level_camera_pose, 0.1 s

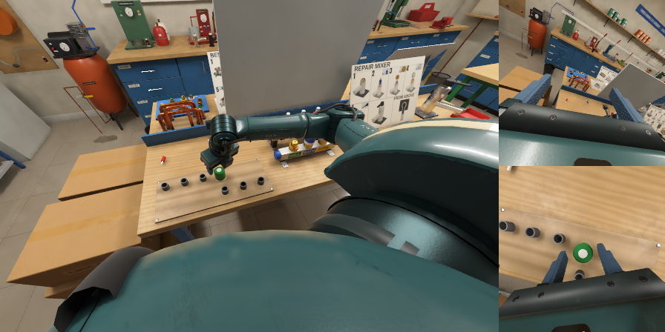R -111 450 382, -23 94 25, 73 0 68, 56. L -375 10 119, -16 23 96, 94 -25 22, 110. Base. Head -35 50. Camera 519, 0 76 65, 100 0 0
R472612345477594525573500568056 L406502280484523596594475522110 B500500500 E500500

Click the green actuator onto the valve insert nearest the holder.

R472617345 L406503280 E501500
